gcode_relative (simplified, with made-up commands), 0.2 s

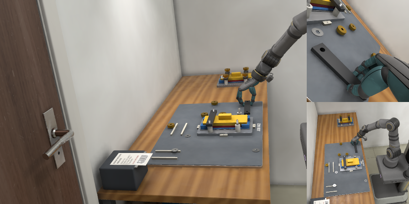R 376 -245 783, 0 0 -100, 100 2 0, 19, tips 13 23 104, 18 54 106, 3 55 105. Base. Camera 285 1287 1338, 30 -90 -31, -95 -27 -14

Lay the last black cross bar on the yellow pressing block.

G91 G1 X0.9 Y9.3 Z23.1 A0.0 B0.0 C0.0 S3.9
M100 (thumb) 0.0 -1.2 0.7
